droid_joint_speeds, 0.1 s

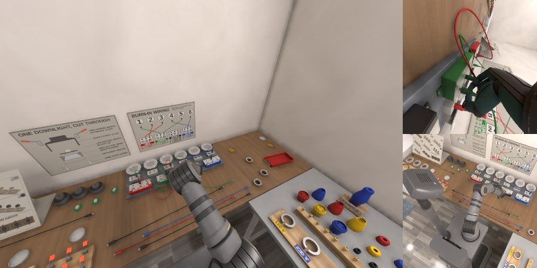R joints -16 63 -32 91 -53 -69 -21, 637 53 60, 84 6 -54, -1 100 9, 0, tips 12 30 90, 15 47 92, 5 38 52. Torso joints 566. Base. Camera 19 122 756, 75 -34 -57, -42 -91 0

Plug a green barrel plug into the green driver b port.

[0.02, 0.06, 0.02, -0.04, 0.02, 0.00, -0.02, 1.00, 0.000, 0.000, 0.000, 0.000, 0.000, 0.000, 0.000, 0.000, 0.000, -0.001, 0.000, 0.000, 0.00]
